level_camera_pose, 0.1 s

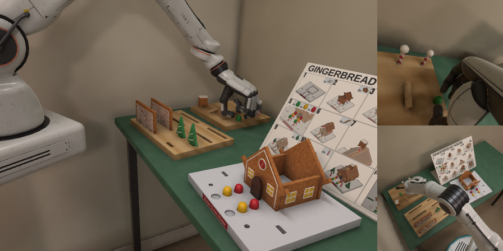R 198 373 1010, 2 100 0, 98 -2 -18, 16, tips 24 40 155, 24 93 157, 9 62 105, -14 57 94, -31 55 85. Base. Camera 1181, 1 37 93, 100 -3 0
R550593502502600500598498482016t500500500i500500500m500500500r500500500l500500500 B500500500

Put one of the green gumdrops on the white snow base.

R549594502502600500598498482016t500499500i500499500r500500499
